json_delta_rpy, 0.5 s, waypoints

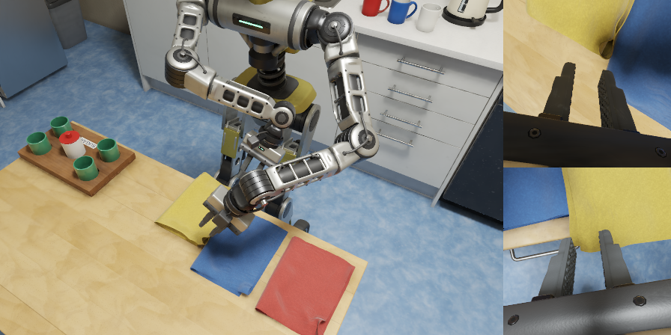R 358 133 891, 47 -24 -85, 0 -96 28, 25. L 549 140 892, 21 -52 -83, 0 85 -53, 24. Base. Camera 979 507 1691, -60 -34 -72, -51 86 1

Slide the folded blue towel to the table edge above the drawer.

{"right": {"position": {"x": 4.3, "y": -28.1, "z": 9.6}, "rotation": {"roll": 4.9, "pitch": 0.5, "yaw": 0.0}, "grip": 0.40}, "left": {"position": {"x": -11.4, "y": 10.3, "z": -1.3}, "rotation": {"roll": 4.0, "pitch": 1.5, "yaw": -0.4}, "grip": 0.75}}
